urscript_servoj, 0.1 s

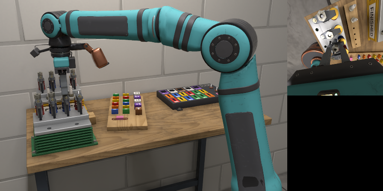R joints -34 9 83 0 88 139, 637 385 196, 0 0 -100, 97 -26 0, 28. Base. Camera -335 613 531, 82 -46 -35, -49 -87 0
servoj([-0.5881, 0.1604, 1.4501, 0.0017, 1.5283, 2.4173])
rq_move(190)
set_base([0.000, 0.000, 0.0000])

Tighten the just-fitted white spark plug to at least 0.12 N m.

servoj([-0.5700, 0.1567, 1.3991, 0.0076, 1.5786, 2.3419])
rq_move(193)
set_base([0.000, 0.000, -0.0001])
